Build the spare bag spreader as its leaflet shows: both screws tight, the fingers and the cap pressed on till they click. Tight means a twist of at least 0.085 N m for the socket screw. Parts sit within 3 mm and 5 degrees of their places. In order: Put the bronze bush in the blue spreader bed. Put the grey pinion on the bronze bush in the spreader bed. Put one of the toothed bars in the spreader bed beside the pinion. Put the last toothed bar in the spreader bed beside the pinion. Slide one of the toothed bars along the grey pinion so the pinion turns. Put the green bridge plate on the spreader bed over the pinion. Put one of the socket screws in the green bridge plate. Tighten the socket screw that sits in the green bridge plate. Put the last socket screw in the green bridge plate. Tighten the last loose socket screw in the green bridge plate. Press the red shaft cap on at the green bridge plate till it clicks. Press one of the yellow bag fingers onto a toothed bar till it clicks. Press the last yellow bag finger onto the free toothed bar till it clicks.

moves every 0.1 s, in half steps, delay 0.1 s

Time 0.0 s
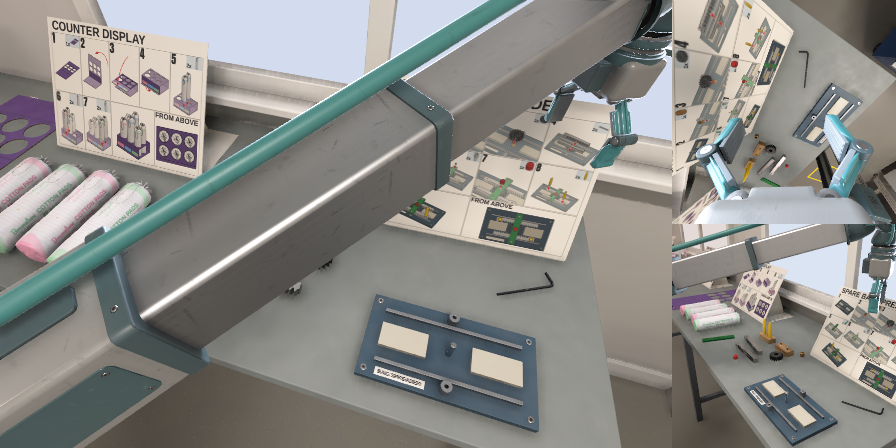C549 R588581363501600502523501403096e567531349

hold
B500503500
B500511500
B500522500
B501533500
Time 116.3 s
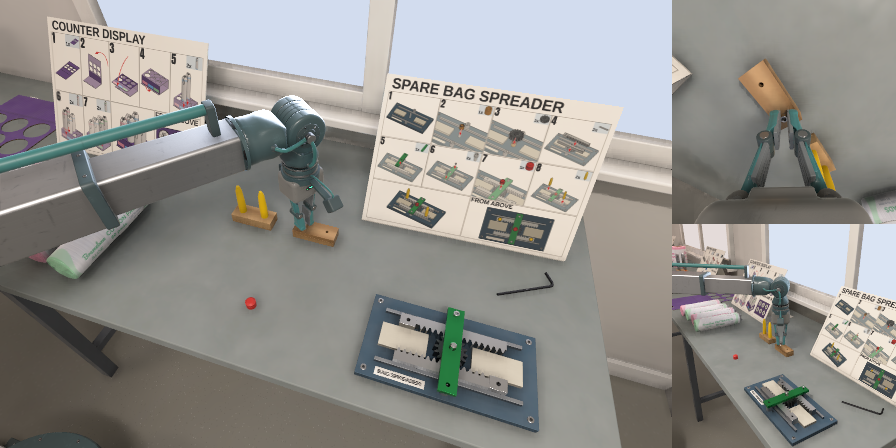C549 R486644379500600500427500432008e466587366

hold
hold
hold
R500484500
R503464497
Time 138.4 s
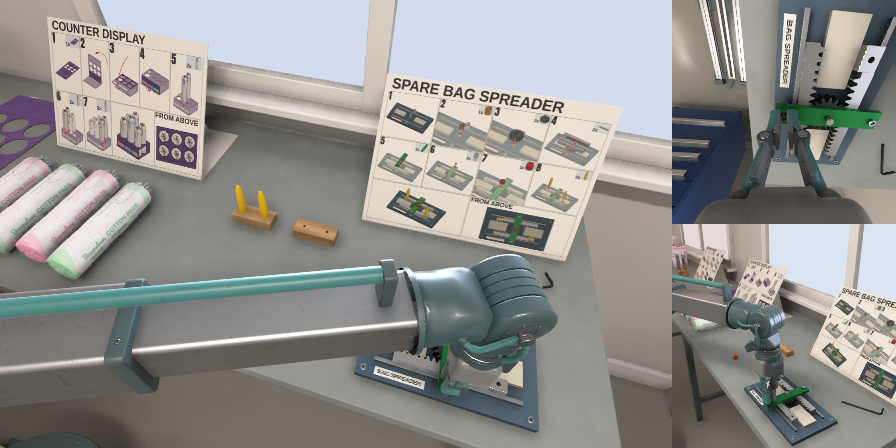C549 R546640299500600500536500593008e521583296

R499500502500648500500
R499500502500648500500
R499500502501648498500
R499500502501648498500
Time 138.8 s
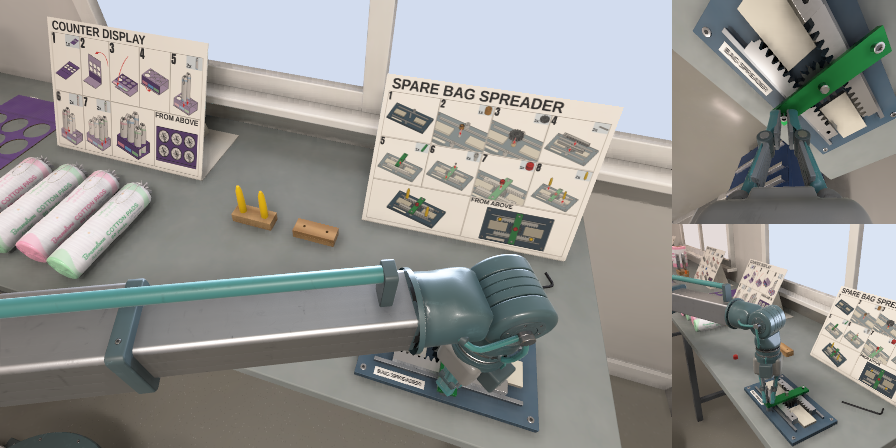C549 R546640299500600499592500538008e521584296

R499500502501648498500
R499500502500642500500
R499500502502604501500
R499500502500562500500
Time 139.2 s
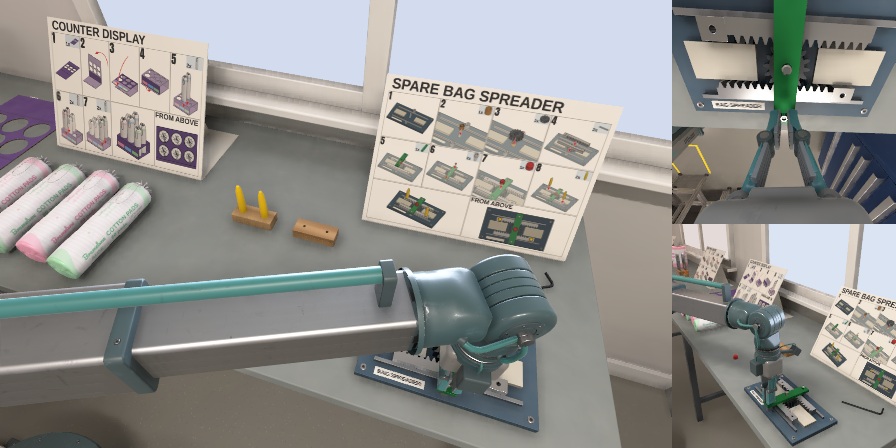C549 R546640299500600499592500462008e521584296

hold
hold
hold
hold
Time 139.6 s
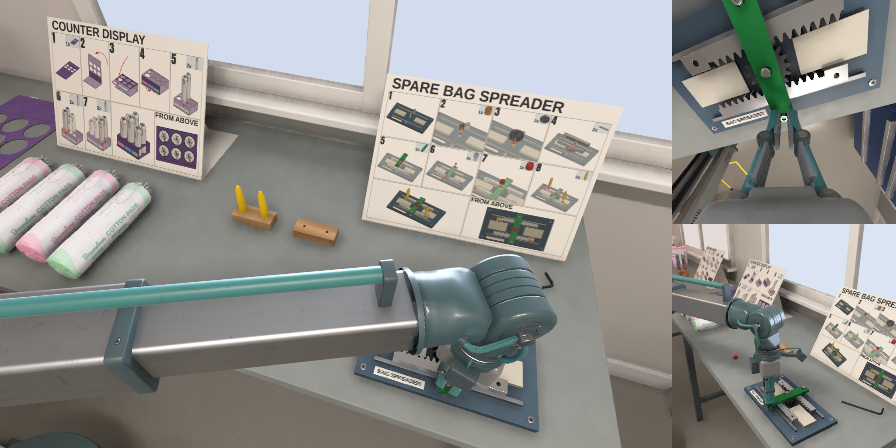C549 R546640299500600499584500445008e521584296

R500500503502498501514
R500500503502498501509
hold
hold
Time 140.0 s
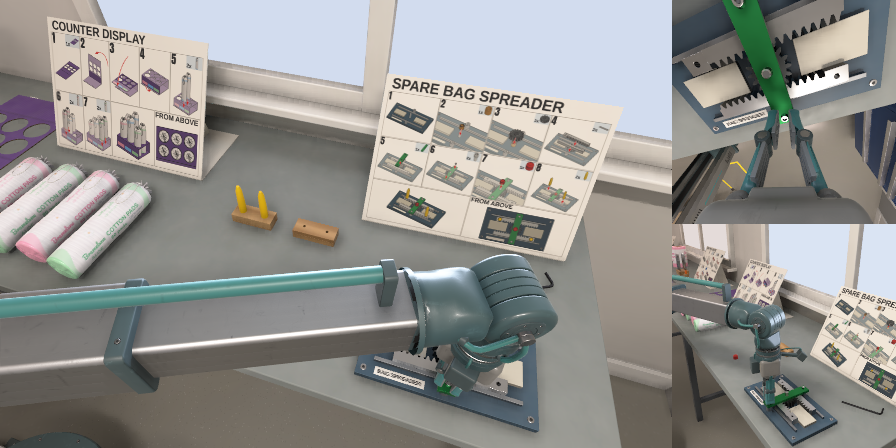C549 R546640299500600500584500446017e521584296

R501500498500492500500
R500500497500454500500
R501500498500412500500
R500500500500378500500
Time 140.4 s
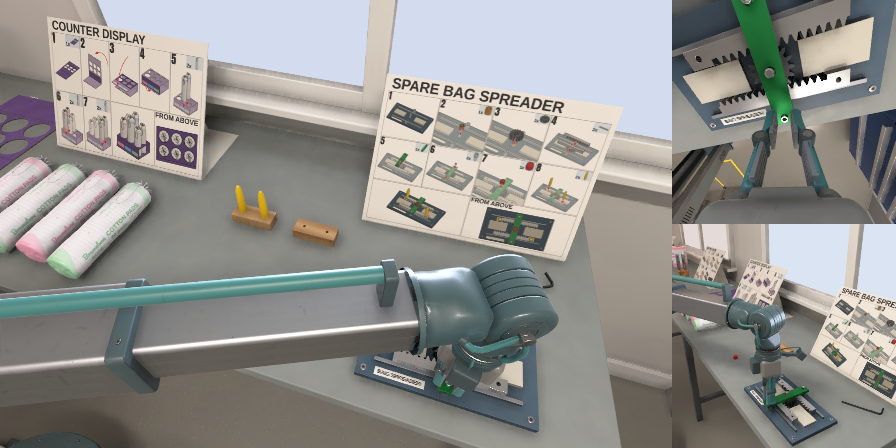C549 R546640299500600500593500462017e521584296

R500500500500362500500
R500500500500354500500
R500500500500352500500
R500500500500352500500
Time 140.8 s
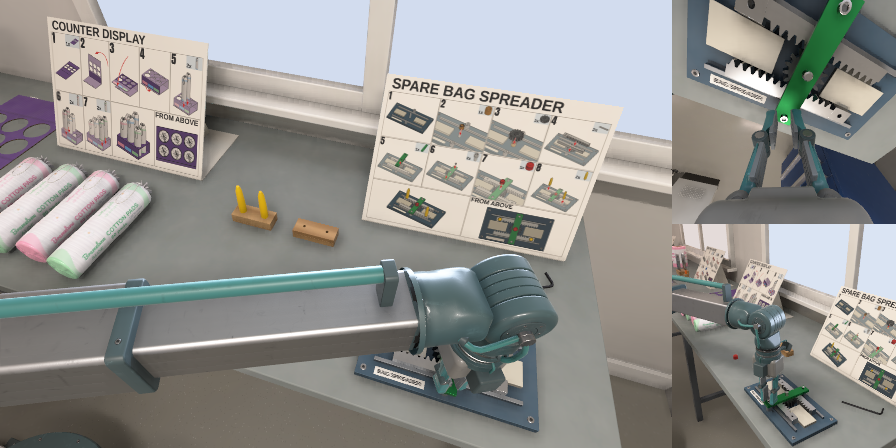C549 R546640299500600500593500537017e521584296

R500500500500352500500
R500500500500352500500
R500500500500352500500
R500500500500352500500
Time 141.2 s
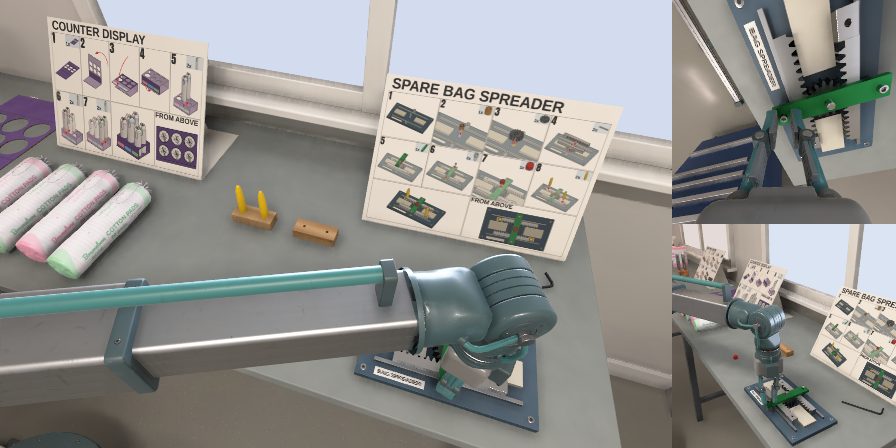C549 R546640299500600500538500593017e521584296

R500500500500352500500
R500500500500350500500
R500500500500350500500
R500500500500352500500
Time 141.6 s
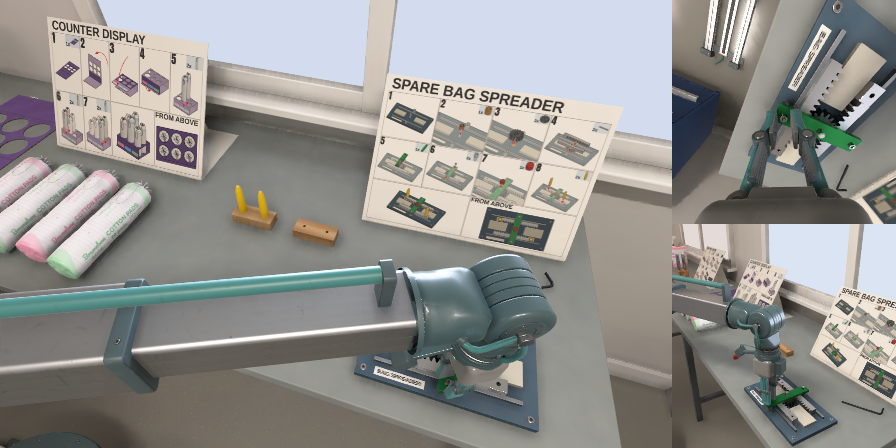C549 R546640299500600500459500591017e521584296

R500500500500352500500
R500500500500352500500
R500500500500352500500
R500500500500352500500
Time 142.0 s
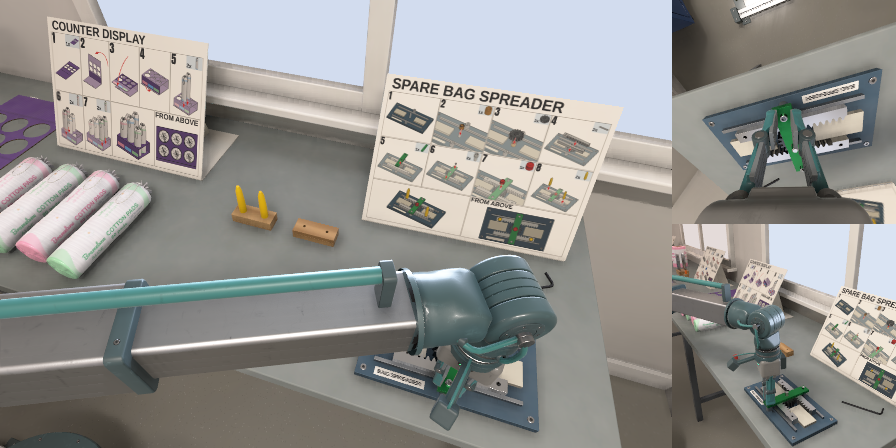C549 R546640299500600500406500534017e521584296

R500500500500352500500
R500500500500352500500
R500500500500350500500
R500500500500350500500
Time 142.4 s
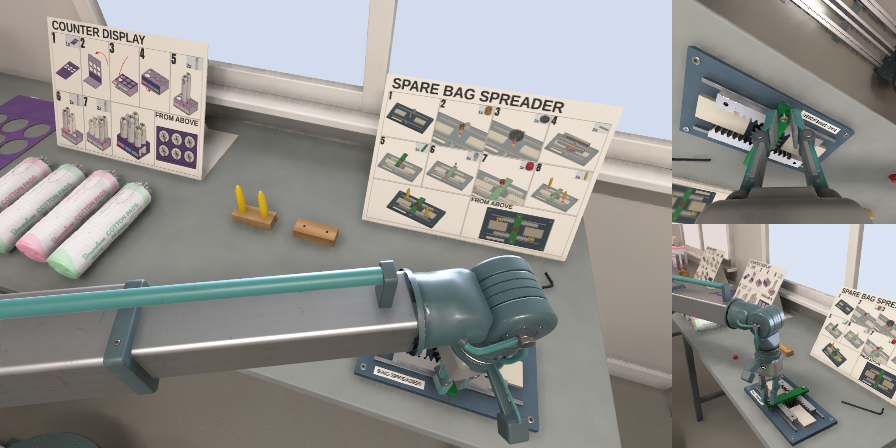C549 R546640299500600500410500456017e521584296

R500500500500352500500
R500500500500352500500
R500500500500360500500
R500500500500396500500
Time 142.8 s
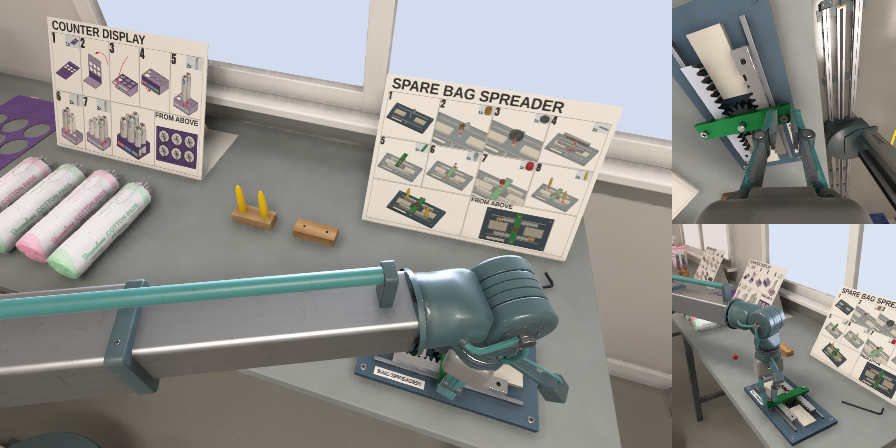C549 R546640299500600500469500405017e521584296

R500500500500440500500
R500500500500474500500
hold
hold
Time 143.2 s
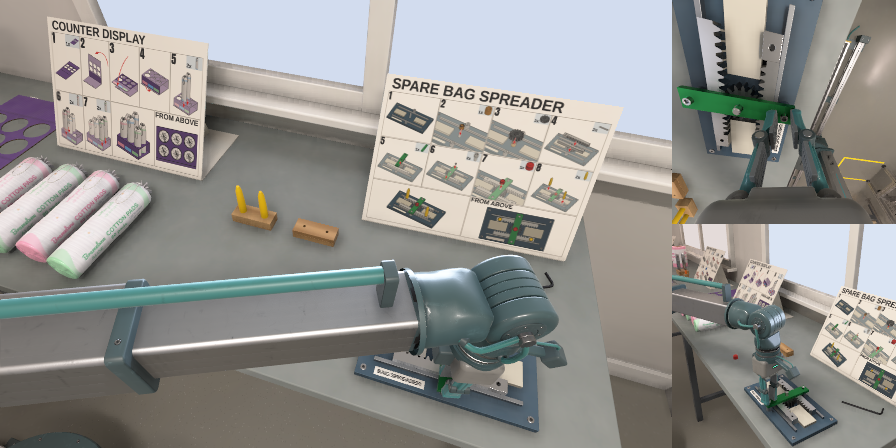C549 R546640299500600500495500400017e521584296

R500500500500500500483
hold
hold
hold
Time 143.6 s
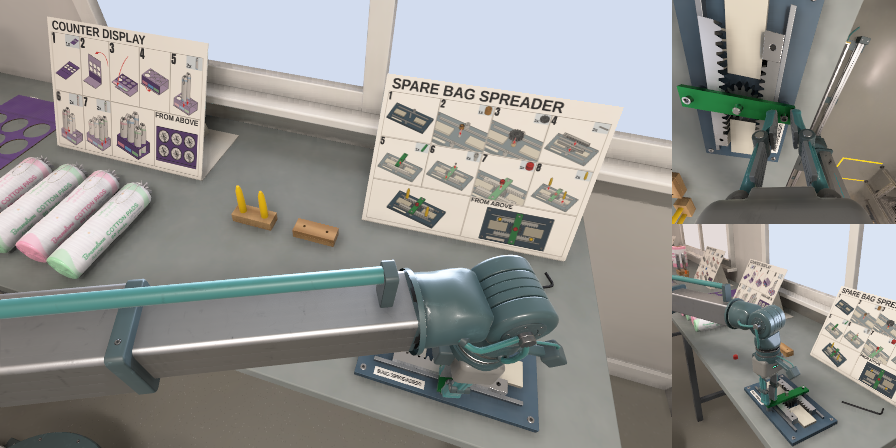C549 R546640299500600500495500400010e521584296

hold
hold
R500500500500508500500
R500500500500544500500
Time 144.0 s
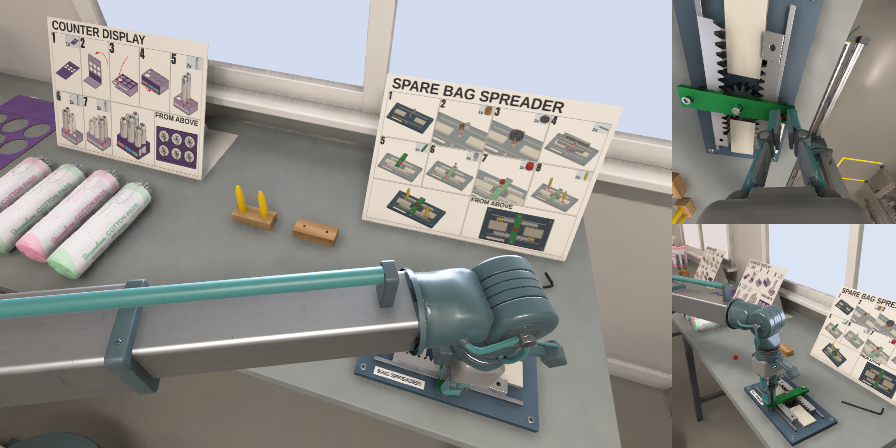C549 R546640299500600500495500400008e521584296

R500500500500588500500
R499500502500622500500
R499500502500640500500
R500500500500646500500
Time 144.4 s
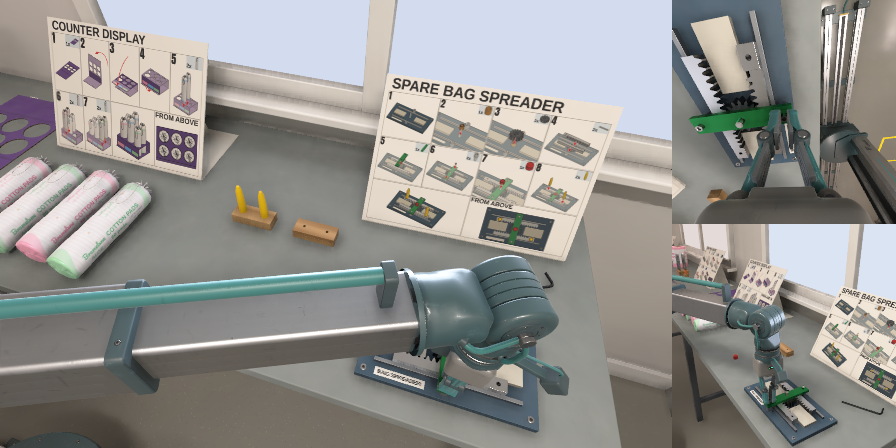C549 R546640299500600500444500417008e521584296

R500500500500648500500
R500500500500648500500
R500500500500648500500
R500500500500648500500
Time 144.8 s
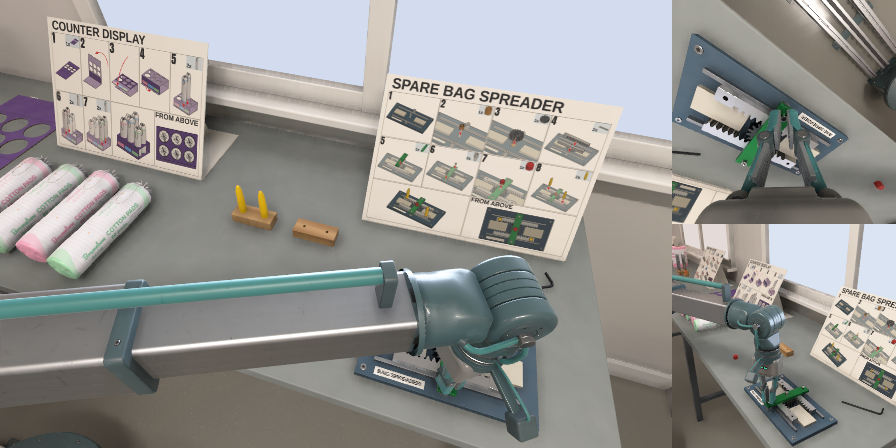C549 R546640299500600500401500483008e521584296

R500500500500648500500
R500500500500648500500
R499500502500648500500
R499500502500648500500
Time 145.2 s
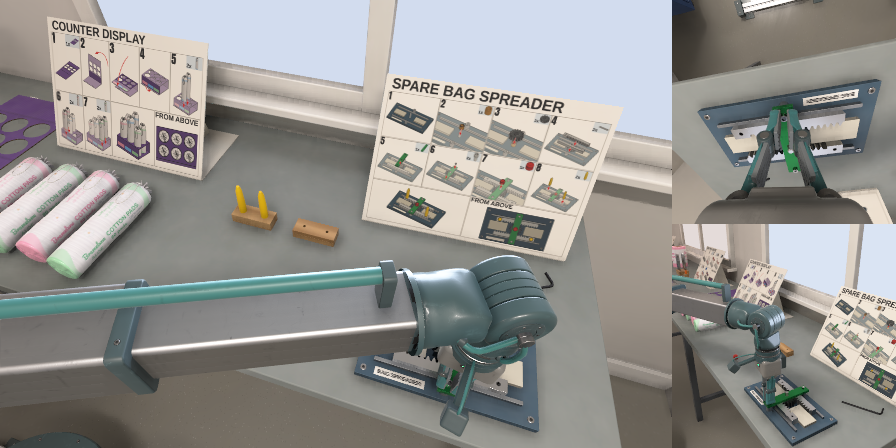C549 R546640299500600500419500559008e521584296

R499500502500648500500
R500500500500648500500
R500500500500648500500
R500500500500650500500
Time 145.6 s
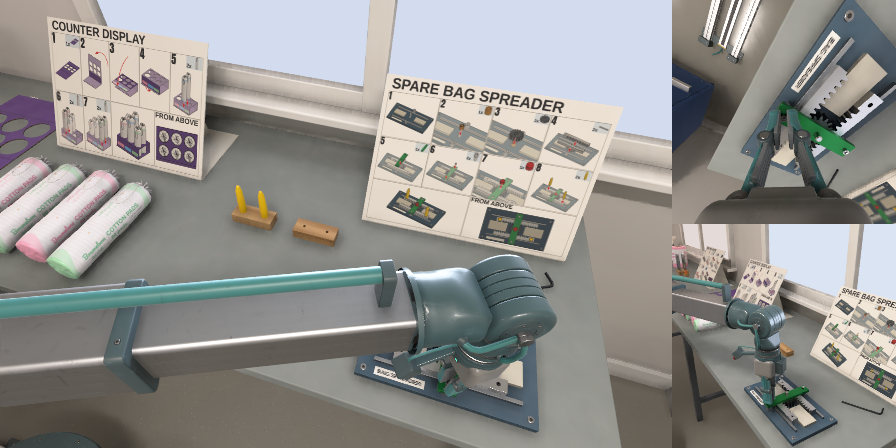C549 R546640299500600500487500599008e521584296

R499500502500650500500
R499500502500648500500
R499500502500648500500
R499500502500648500500
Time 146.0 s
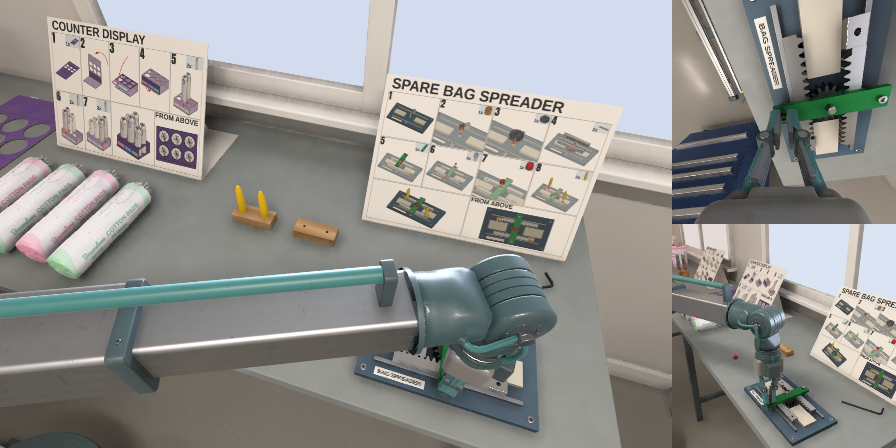C549 R546640299500600499562501578008e521584296

R499500502501648498500
R499500502501648498500
R499500502501648498500
R499500502500648500500
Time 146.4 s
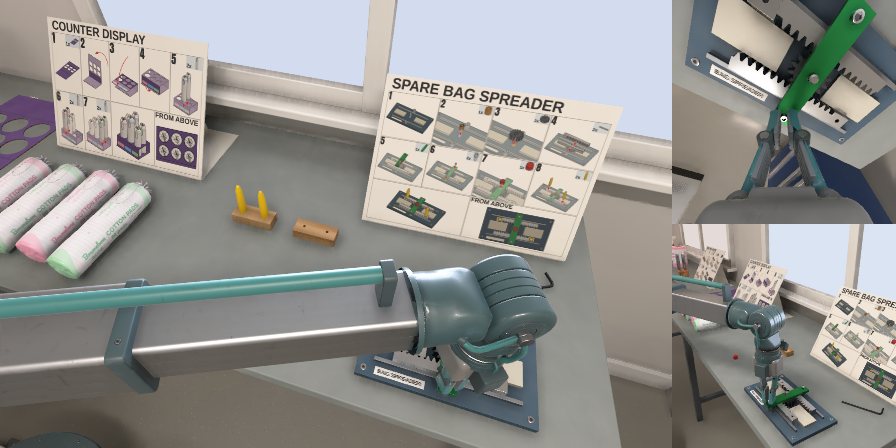C549 R546640299500600499600500509008e521584296

R499500502502642501500
R499500502502604501500
R499500502500562500500
R499500502500526500500
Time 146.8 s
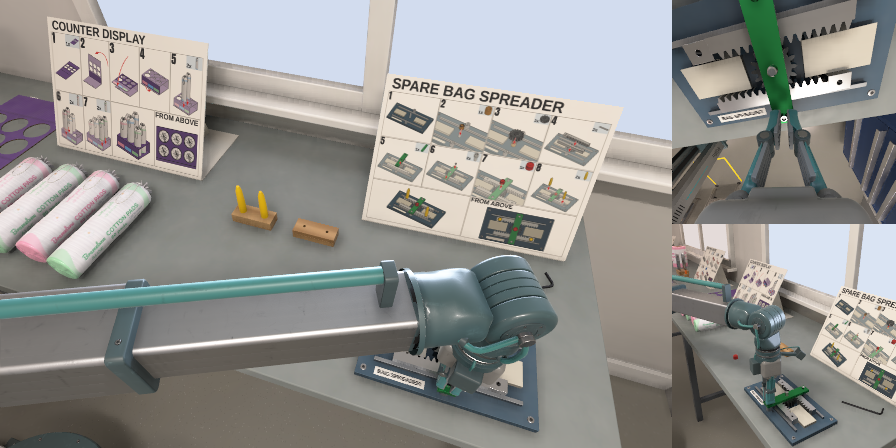C549 R546641299500600500586500449008e521584296

hold
hold
hold
R499500502500498500515
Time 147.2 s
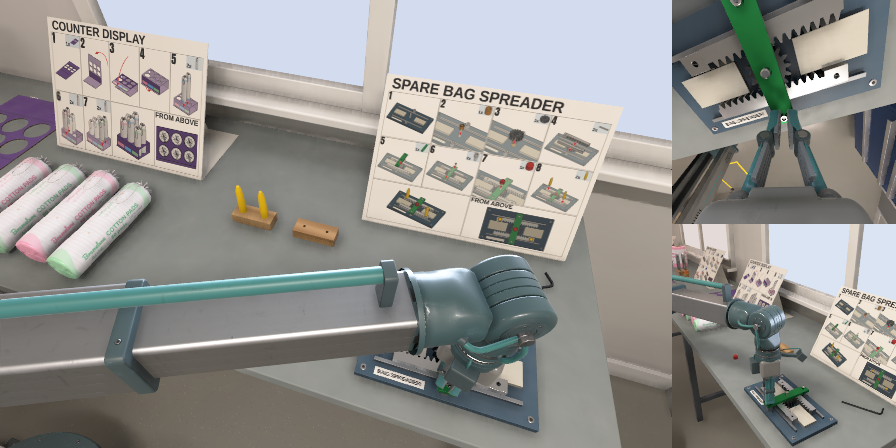C549 R546641299500600500584500445008e521584296

R499500502500498500509
hold
hold
R501500498500492500500
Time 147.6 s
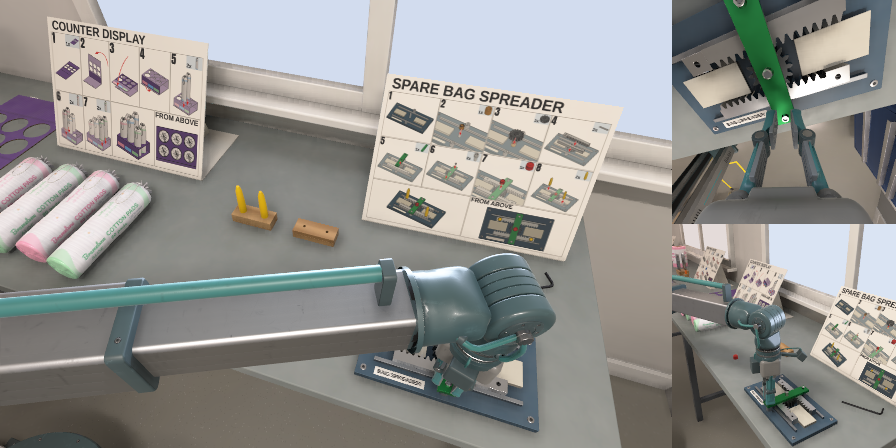C549 R545641299500600500584500446017e521584296

R501500498500456500500
R501500498500412500500
R500500500500378500500
R500500500500360500500
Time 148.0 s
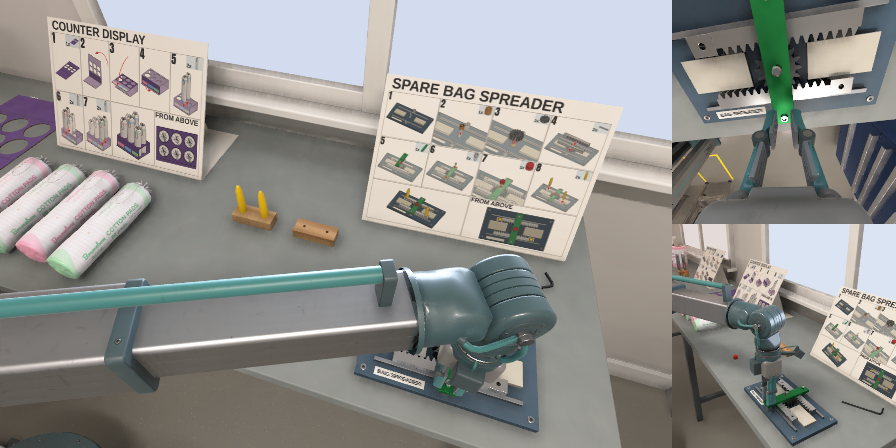C549 R546641299500600500598500479017e521584296

R500500500500354500500
R500500500500352500500
R500500500500352500500
R500500500500352500500
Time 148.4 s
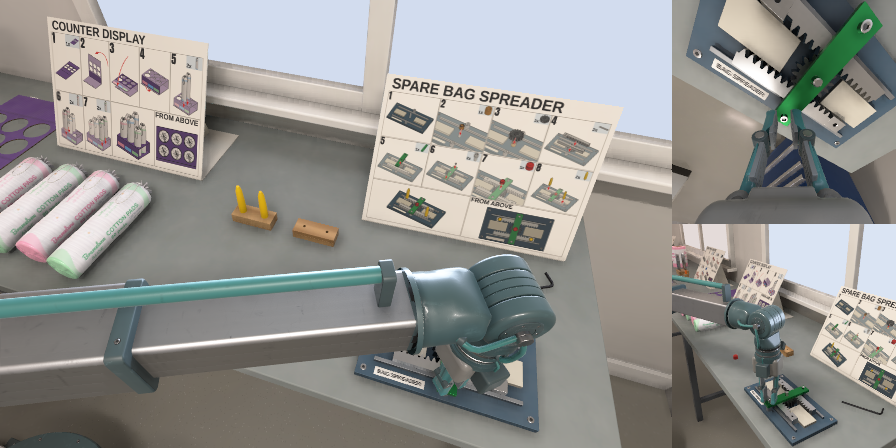C549 R546641299500600500584500555017e521584296

R500500500500352500500
R500500500500352500500
R500500500499352502500
R500500500499352502500
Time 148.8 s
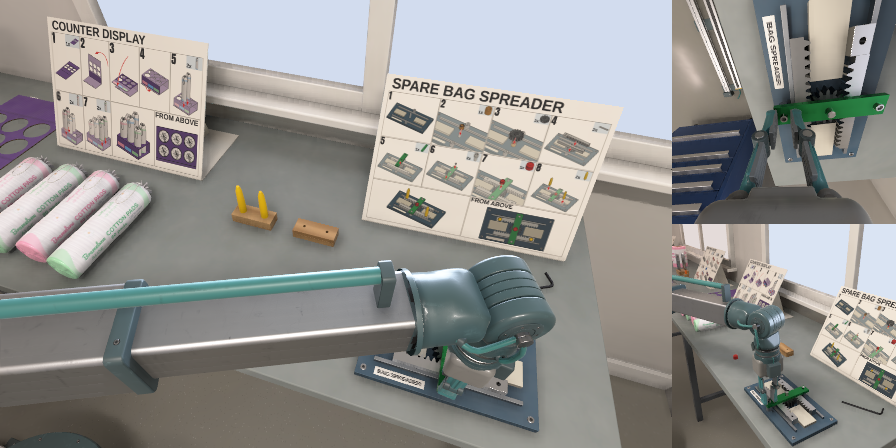C549 R546640299500600500518500598017e521584296

R500500500500352500500
R500500500500352500500
R500500500500352500500
R500500500500350500500
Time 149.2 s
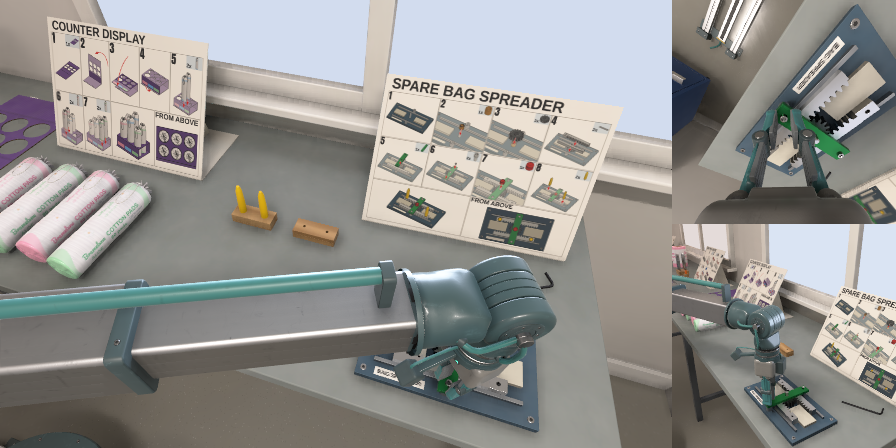C549 R546640299500600500442500582017e521584296

R500500500500350500500
R500500500500352500500
R500500500500352500500
R500500500500352500500
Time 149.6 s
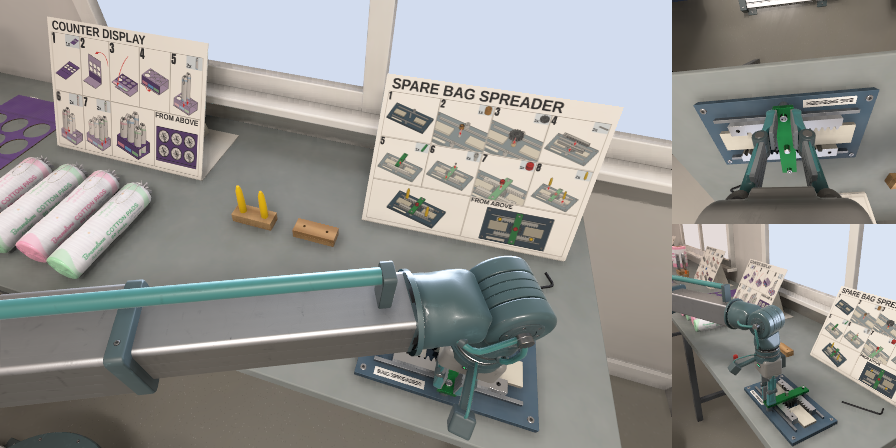C549 R546640299500600500401500514017e521584296

R500500500500352500500
R500500500500352500500
R500500500500352500500
R500500500500352500500
